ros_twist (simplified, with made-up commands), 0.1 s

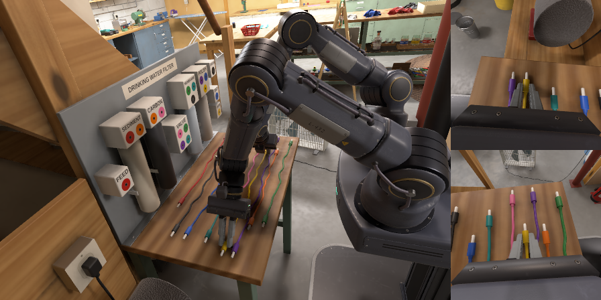R 444 -205 16, -1 -58 -81, -100 2 0, 12. L 451 265 16, 0 57 -82, 100 0 0, 12. Base. Camera 214 716 613, 35 -78 -52, -93 -33 -12

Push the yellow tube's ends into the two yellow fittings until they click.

right_twist: {linear: {x: 0.003, y: -0.001, z: 0.004}, angular: {x: 0.00, y: 0.00, z: 0.00}}
right_gripper: {position: 0.000}
left_twist: {linear: {x: -0.002, y: 0.002, z: 0.010}, angular: {x: 0.00, y: 0.00, z: 0.00}}
left_gripper: {position: 0.000}
cmd_vel: {linear: {x: 0.000, y: 0.000}, angular: {z: 0.00}}
